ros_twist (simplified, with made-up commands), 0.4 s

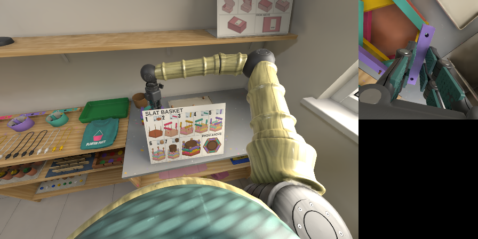R 705 -84 150, 1 0 -100, -94 -35 -1, 17. Base. Head -20 47. Camera 125 -28 655, 64 -23 -73, -34 -94 0

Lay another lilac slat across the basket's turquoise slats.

twist: {linear: {x: 0.005, y: 0.000, z: -0.026}, angular: {x: -0.01, y: 0.01, z: 0.00}}
gripper: {position: 0.000}
cmd_vel: {linear: {x: 0.000, y: 0.000}, angular: {z: 0.000}}
head: {pan: 0.00, tilt: 0.00}
